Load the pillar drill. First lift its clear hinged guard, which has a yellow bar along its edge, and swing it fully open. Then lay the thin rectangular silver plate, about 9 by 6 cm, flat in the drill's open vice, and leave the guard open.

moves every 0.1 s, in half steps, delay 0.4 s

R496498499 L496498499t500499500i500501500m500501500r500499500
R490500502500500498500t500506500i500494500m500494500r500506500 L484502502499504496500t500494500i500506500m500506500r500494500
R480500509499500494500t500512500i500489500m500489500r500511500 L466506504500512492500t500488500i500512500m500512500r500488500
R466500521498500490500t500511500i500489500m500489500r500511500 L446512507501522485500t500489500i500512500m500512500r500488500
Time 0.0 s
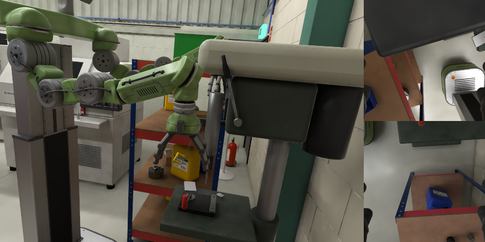C513 R505572404504600503598497480126t518426647i518574647m482574647r482426647e432526430 L546537552507600494453498412126t518574647i518426647m482426647r482574647e472506552

R454496530499500486500t500509499i500490499m500490499r500510499 L430516509500528482500t500491500i500511500m500511500r500489500
R445498536498500482500t500506500i500489500m500489500r500511500 L424520509499532480500t500494500i500504500m500504500r500496500
R440500542495500481500t500505500i500489500m500489500r500511500 L425522506502534481500t500495500i500504500m500504500r500496500
R441502545495500481500t500505500i500488500m500488500r500512500 L433524504503534481500t500499501i500511501m500511501r500489501
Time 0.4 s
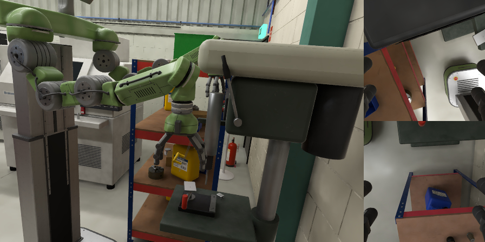C513 R502572406507600502598493480110t518437647i518563647m482563647r482437647e427531432 L542538552512599493446501416109t518563647i518437647m482437647r482563647e465512553

R446504550497500480500t500507500i500489500m500489500r500511500 L438526501504534483500t500504500i500502500m500502500r500498500
R453506553497500478500t500508500i500489500m500489500r500511500 L442526498506534482500t500500499i500500499m500500499r500500499
R456508556496498476500t500508500i500488500m500488500r500512500 L446528497506534482500t500490500i500512500m500512500r500488500
R462508561496498476500t500509500i500489500m500489500r500511500 L448528496508534484500t500497500i500498500m500498500r500502500
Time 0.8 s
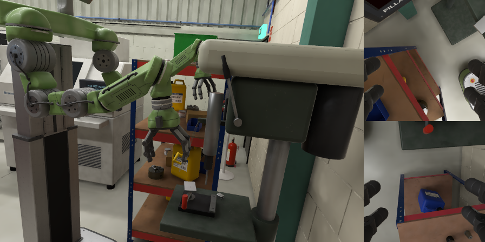C513 R491572415521598499596479481090t518445647i518550647m482550647r482450647e412544439 L527543554525596490429511430095t518556647i518445647m482445647r482555647e449527554

R469510565496500476500t500509500i500495500m500495500r500505500e433550537 L450528496509536485500t500501500
R477512567494500477500t500509500i500496500m500496500r500504500 L453528493511536487500i500492499m500492499r500508499
R484512568494500477500i500499500m500499500r500501500 L458530490512536489500
R492512568496500474500t500506499i500487498m500487498r500513498 L462530489512536491500
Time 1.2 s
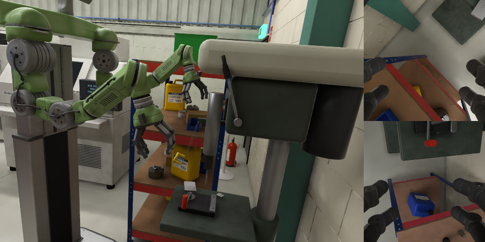C513 R483573426538592496591462482066t518455647i518536647m482536647r482464647e397557447 L517548554535593487417524450084t518552647i518452647m482452647r482548647e436539554

R498516566496500474500t500502500i500499500m500499500r500501500 L466532486513536493500
R504518565496500474500t500504499i500496499m500496499r500504499 L469532485513536493500
R509516562496498474500t500502500i500505500m500505500r500495500 L471530482513536493500
R516516556496498474500i500503500m500503500 L473530482513536495500
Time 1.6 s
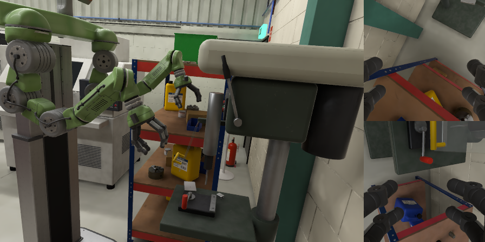C513 R480575440553584492583446484051t518464647i518531647m482531647r482469647e385567453 L508554552540590484410536475096t518556647i518444646m482444646r482556646e426548553

R518518547494500475500 L477530481515536494500
R519518536494500475500 L480532478515536494500
R517516527496500476500 L482532478513536495500
R515512517497500480500 L484530477513536495500
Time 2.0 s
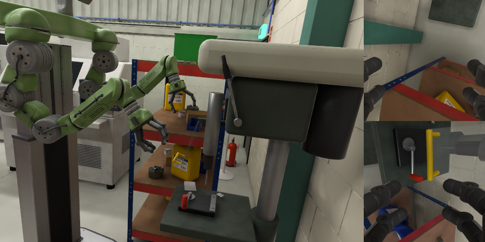C513 R483578453568573489572432487048t518467646i518531646m482531646r482469646e376575457 L502561549541590482409542502096t518556647i518444646m482444646r482556646e418554552

R510510508496500484500 L486530477515536494500
R504504501498498490500 L487530474515536494500
L487530474513536495500
R498500499 L490526478511532495500
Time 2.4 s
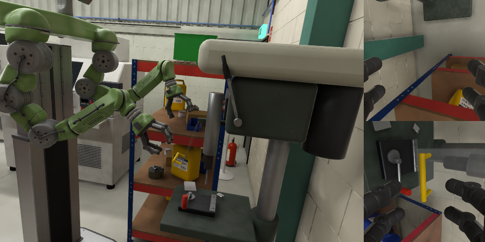C513 R487581459578561486560421489048t518467646i518532646m482532646r482468646e371579457 L499567544540590481415544530096t518556647i518444646m482444646r482556646e413558550

L493522481509526496500
L497512488506516499500
L497504495
L498498499500502500500
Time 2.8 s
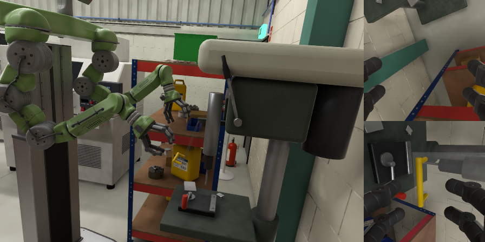C513 R488582459581557486557418490049t518467646i518532646m482532646r482468646e370580457 L497574539539590480427543554096t518556647i518444646m482444646r482556646e409561549

hold
Le510520500
Le510520500
hold
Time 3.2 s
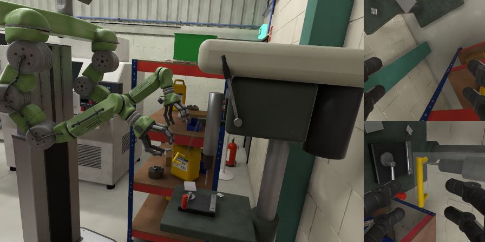C513 R488582459581557486557418490049t518467646i518532646m482532646r482468646e370580457 L497576538538590480432542560096t518556647i518444646m482444646r482556646e409561549

R496498499
hold
hold
hold
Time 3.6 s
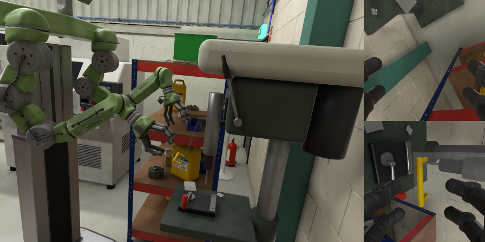C513 R488582459581557486557418490049t518467646i518532646m482532646r482468646e370580457 L497575538538590480432542560096t518556647i518444646m482444646r482556646e410563549

R498498500
R500500500t500503500i500497500m500497500r500502500 L498500499
R506508499t500504500i500496500m500496500r500504500 L497506497502506500500
R514518497t500504500i500496500m500496500 L496510493505512497500
R521524495t500504500i500496500m500496500r500504500 L495516487507518496500
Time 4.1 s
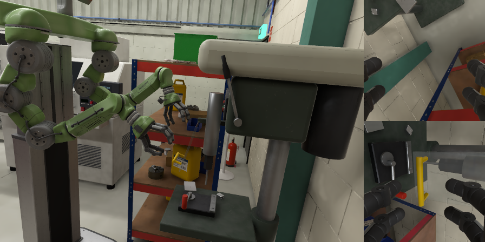C513 R488582459581557486557418490049t518467646i518532646m482532646r482468646e369580457 L497575538538590480432542560096t518556647i518444646m482444646r482556646e410563549

R528526495t500504500i500496500m500496500r500504500 L496518483510522498500
R532528494t500504500i500496500m500496500 L497522480510526498500
R532526494t500504500i500496500m500496500r500504500 L498522482509526496500
R529522493t500504500i500496500m500496500r500504500 L497522480509526496500
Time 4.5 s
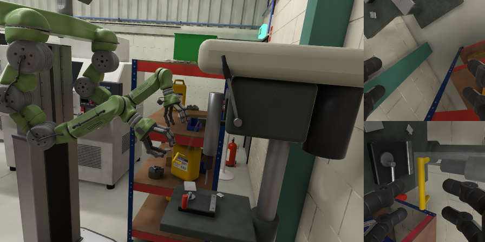C513 R491585459581557486557418490040t518472646i518528646m482528646r482471646e371581457 L497578536538590480437541566096t518556647i518444646m482444646r482556646e409564549

R523518494t500504500i500496500m500496500 L497522480509528496500
R516512496t500504500i500496500m500496500r500504500 L497524480510528498500
R510508500t500504500i500496500m500496500 L497524480510526498500
R506504499t500504500i500496500m500496500r500504500 L499522478509526496500
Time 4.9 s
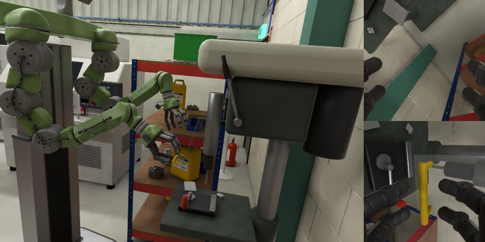C513 R498591457581558486557418490030t518477646i518523646m482523646r482476646e377584458 L497582532536591479452537579096t518556647i518444646m482444646r482556646e408565548

R504502499t500504500i500496500m500496500 L499522478507528496500
Rt500504500i500496500m500496500r500503500 L499522480507528496500
Rt500504500i500496500m500496500r500504500 L499522480509528496500
R492498500t500504500i500496500m500496500 L499524478509528494500
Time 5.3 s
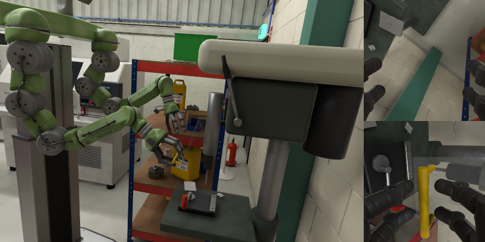C513 R501593457581557486557418490020t518482646i518518646m482518646r482480646e379586458 L496588528534592479469532590096t518556647i518444646m482444646r482556646e408566548

R486492501t500504500i500496500m500496500r500504500 L499522478507526494500
R472484505t500504500i500496500m500496500r500504500 L499522480507526494500
R462474505500500502500t500504500i500496500m500496500 L499522480509528496500
R450462508t500499500i500501500m500501500r500504501 L499522480509528496500
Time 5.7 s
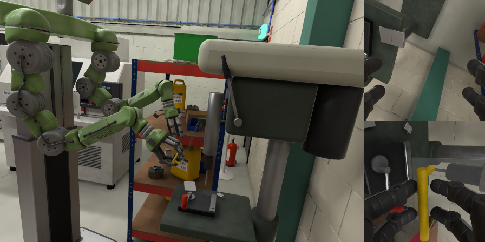C513 R501593457581557486557418490010t518487646i518514646m482514646r482484646e379586458 L497593523532592478489527596096t518556647i518444646m482444646r482556646e408568547

R445450510501500504500r500504501 L499520480509526494500
R445440510501500504500t500508497i500492497m500492497r500506497 L497522480507526494500
R450432508501500504500t500519492i500478490m500478490r500521489 L497522480507528494500
R456424507501500504500t500528486i500467481m500467481r500533479 L499522480506528492500
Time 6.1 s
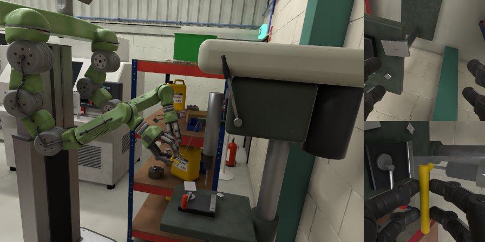C513 R494589458580558486558419490007t518488647i518511647m482511647r482487647e375586458 L497598519531593477509521597096t518556647i518444646m482444646r482556646e408569547

R466418504t500530483i500468479m500468479r500536477 L499522480506526492500
R476412504500502502500i500469481m500470481 L499522480506526492500
R486408501i500469479m500469479r500535478 L501522479508528492500
R498406499500502500500t500529484r500535479 L502524481508526492500
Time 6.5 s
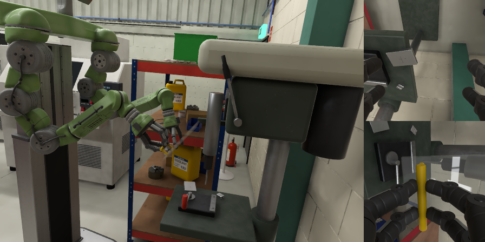C513 R483577460578562487561421490004t518487647i518507645m482507645r482487647e373584458 L497602515530592476528515595096t518556647i518444646m482444646r482556646e408570547

R510410498 L503526481506526492500
R521412495498502500500 L505526480506526492500
R530420495 L508526482506524492500
R537434493 L509520485505518495500
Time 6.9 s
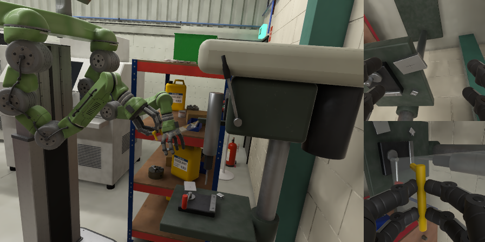C513 R477561461576564488563423489003t518488647i518507645m482507645r482488645e380578459 L497607510531592476547508588096t518556647i518444646m482444646r482556646e407572546

R537454493r500531483 L510516489503514497500
R533472494 L509510494
R529488493500500498500
R525496494 L504504499500500500500
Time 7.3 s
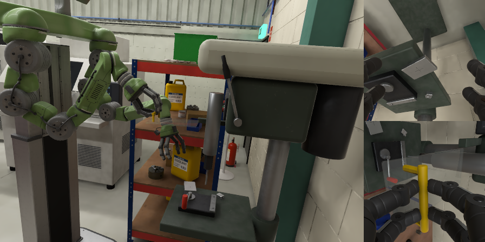C513 R478545461575565487564424489003t518490646i518509646m482509646r482490643e390568461 L496611507532591474561501579096t518556647i518444646m482444646r482556646e407573546

L504502499
R519504495
hold
hold
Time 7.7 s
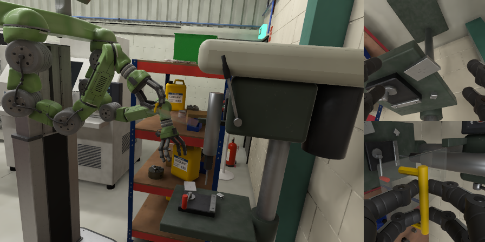C513 R480540461575565487563424488002t518490646i518508645m482508645r482490642e394565461 L497612506532591474564500577096t518556647i518444646m482444646r482556646e407573546

hold
L508504500
L510506500
hold
Ri500473484m500472484r500533482
Rm500475485
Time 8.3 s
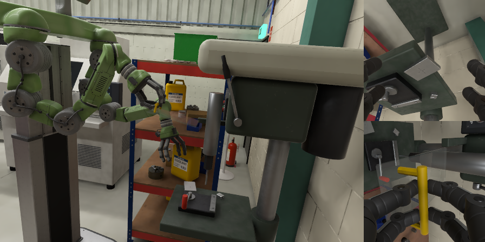C513 R480540461575564487563423489001t518490646i518507645m482508645r482489643e394565462 L497612506532591474564500577096t518556647i518444646m482444646r482556646e407573546

Rt500523487i500475484m500475484r500527483 L498498500
R496496499t500494502i500512505m500511504r500493503 Lt500498500i500502500m500502500r500498500
R496496499t500489501i500517505m500517504r500488503 L499500496500494498500
R494494499t500489501i500518504m500517503r500488502 L503504489500490498500
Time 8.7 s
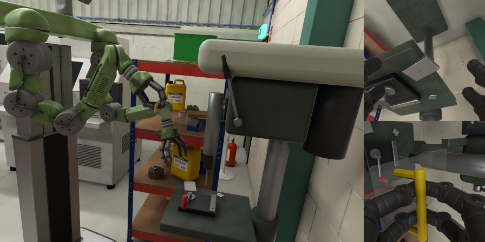C513 R483541460575564487564424489000t518492645i518502642m482502642r482493643e395566461 L499613506531591474564500577096t518556647i518444646m482444646r482556646e407573546

R492494500t500492500 L508508482499482496500
R490492502t500497500 L511512477499476494500
R488490503 L512514474498470492500
R486490501 L512514472498470492500
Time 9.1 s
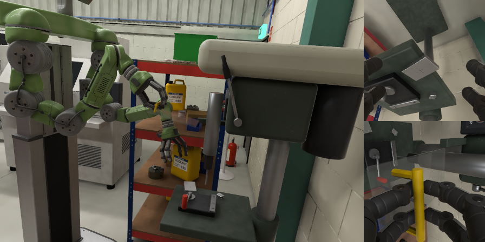C513 R482540460576564487563423489011t518485646i518512646m482513646r482486646e395566461 L499613506533591475562500579093t518554647i518446646m482446646r482554646e407574546

R484490502 L512514472498470490500
R482488502 L514514472496470491500
R478488503 L512514472496470493500
R474488504 L514514472498470492500
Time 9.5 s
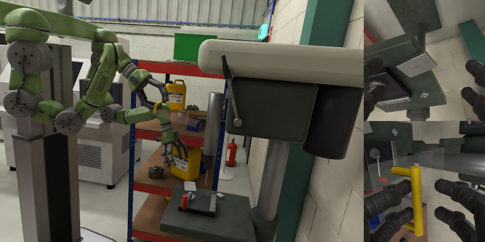C513 R481539460576564487563423489024t518480647i518520647m482520646r482480646e394565462 L501616501540590480547498588092t518554647i518446646m482446646r482554646e408576544

R469490499499500496500 L513514470498468492500
R467490490498500490500 L513514470498468492500
R466494478498500490500 L512514472496470493500
R469496466500500490500 L512512474496472493500
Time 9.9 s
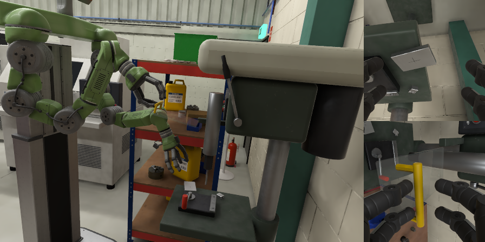C513 R477537461576564487563423489024t518480647i518520647m482520646r482480646e392564462 L505619495548587488527498596092t518554647i518446646m482446646r482554646e410577541

R475500457500500490500 L509510479499478494500
R479502449498500492500 L507506486499484496500
R483502449499500494500 L502504493
R484502452499502494500
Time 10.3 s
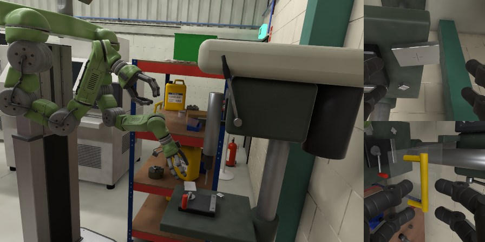C513 R471535458579559486559420490024t518480647i518520647m482520646r482480646e387567460 L508622490554584498505499600092t518554647i518446646m482446646r482554646e413578537

R487504462499502494500
R491504471
R494500485
R497500495
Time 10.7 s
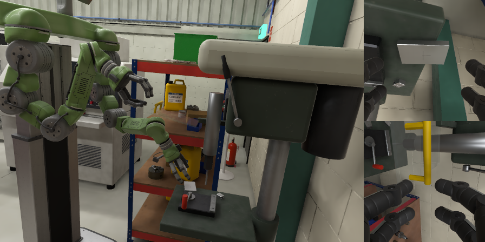C513 R467536448583555486554416491024t518480647i518520647m482520646r482480646e383572456 L510624487556583503495500600092t518554647i518446646m482446646r482554646e415578534

R498500500
hold
hold
hold
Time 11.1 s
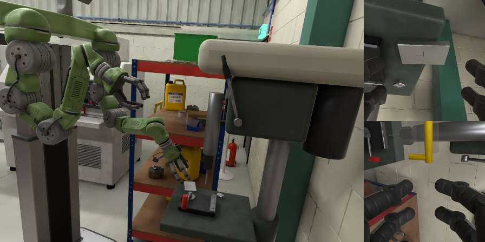C513 R466536443584553485552415491024t518480647i518520647m482520646r482480646e382573454 L509624487556583503495500600092t518554647i518446646m482446646r482554646e415578534

L496498501
L494496501
R500500502 L493496504
hold
R499498502 L496498501
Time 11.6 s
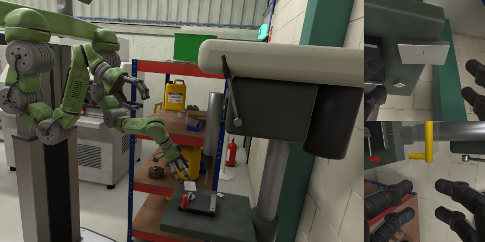C513 R466536443583553485552415491024t518480647i518520647m482520646r482480646e382573455 L509624487556583503495500600092t518554647i518446646m482446646r482554646e415578534

hold
hold
R498500499t500496500i500504500m500503500r500496500 L513512501501498494500
R497500497t500491500i500509500m500509500r500491500 L527526502501498485500
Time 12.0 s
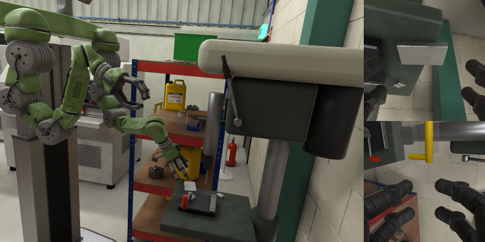C513 R466536443583553485552415491024t518480647i518520647m482520646r482480646e383573455 L509623487556583503495500600092t518554647i518446646m482446646r482554646e414578535

R497498495t500486500i500514500m500514500r500486500 L538540503501500479500
R497498495t500484500i500517500m500517500r500483500 L542542504500500475500
R497498495t500483500i500518500m500518500r500482500 L536538503502500481500
R497500495t500483500i500519500m500519500r500481500 L525530502501500489500
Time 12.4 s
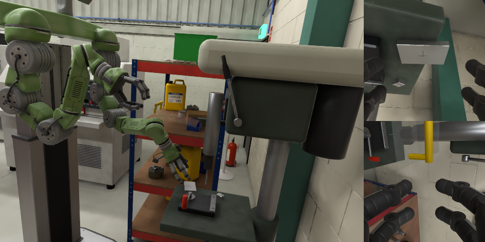C513 R466536442583553485552415491032t518476647i518523647m482523646r482477647e383573454 L511626487559580504494500600092t518554647i518446646m482446646r482554646e415579534

R497498495t500482500i500519500m500519500r500481500 L515522501
R497498497t500482500i500518500m500519500r500481500 L507516502
Rt500484500i500518500m500518500r500482500
Rt500486500i500518499m500518499r500482499
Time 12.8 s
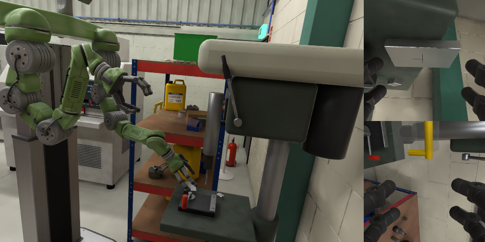C513 R466536441583553485552415491074t518455647i518544647m482544647r482456647e383573454 L519634488569573505494500600092t518554647i518446646m482446646r482554646e417581533

R498500500t500489499 L498502500
Rt500493500m500506500 Li500499500
Rr500499500
Rt500499500 Li500498500
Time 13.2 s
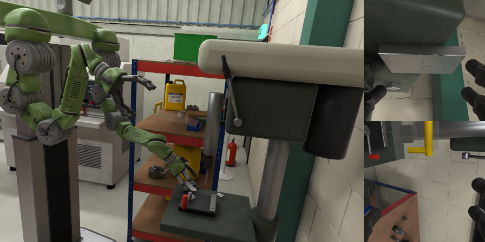C513 R465536440583553485552415491119t518433647i518568647m482568647r482432647e383573454 L520636488569572504494500600091t518554647i518447646m482446646r482554646e417581533

Lt500499500i500502500m500502500r500498500
Lt500493500i500508500m500508500r500492500
Lt500488500i500512500m500513500r500487500
L498500500i500512500m500512500r500488500
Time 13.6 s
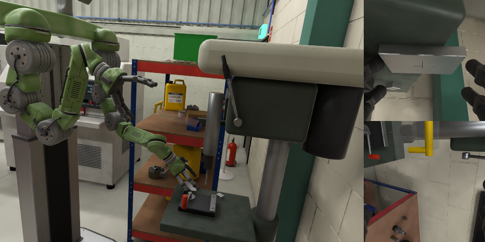C513 R465536440583553485552415491126t518426647i518574646m482575647r482426646e383573454 L520636488569572504494500600091t518554647i518447646m482446646r482554646e417581533

Lt500493499i500506500m500505500r500495500
Lt500504500m500503500r500497500
Lt500493500i500521499m500518498r500482498
Lt500481498i500536494m500532493r500468493
Lt500473496i500540491m500535490r500465490
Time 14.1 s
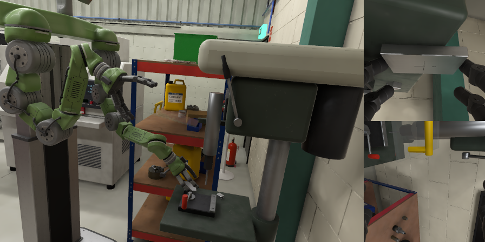C513 R465536440583553485552415491126t518426647i518574646m482574647r482426646e383573454 L520636488569572504494500600077t518545647i518452646m482458646r482542646e417581533

L500502500t500477497i500534493m500519494r500481494
Lt500476496m500505499r500495499
Lt500482498i500525497m500491505r500509505
Lt500486499i500519498m500486506r500514506
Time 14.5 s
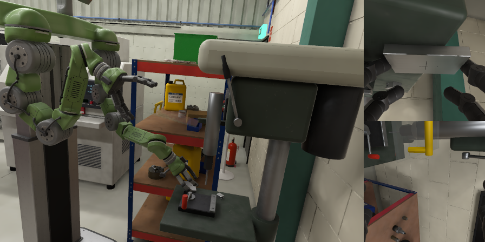C513 R465536440583553485552415491126t518426647i518574646m482574647r482426646e383573454 L520636488569572504494500600074t518547647i518456646m482481643r482519643e417581533

Lt500489499i500515499m500485505r500515505
L500500500t500491500i500513500m500488503r500512503
L500492498t500492500i500511500m500491502r500509502
L497480497t500493500i500510500m500493501r500507501
